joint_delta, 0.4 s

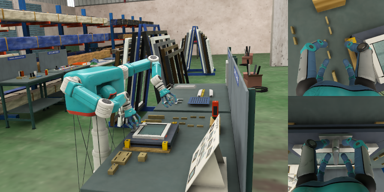R joints 68 20 -80 118 47 -92 48, 329 7 94, 33 12 -94, 43 87 26, 45, tips 0 -30 122, 29 0 123, 0 29 123, -29 0 123. L joints 76 88 -91 134 -134 55 36, 442 340 177, 58 0 -82, 58 -70 41, 60, tips 0 37 123, 36 0 123, 0 -37 123, -37 0 123. Torso joints 531. Base. Camera 1369 -1470 712, -53 82 -22, 84 53 -5

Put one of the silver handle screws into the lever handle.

R502501503504504497501501t500500500i501500500m500502500r499500500 L500500500500500500500501t500500500i500500500m500500500r499500500 B500500500
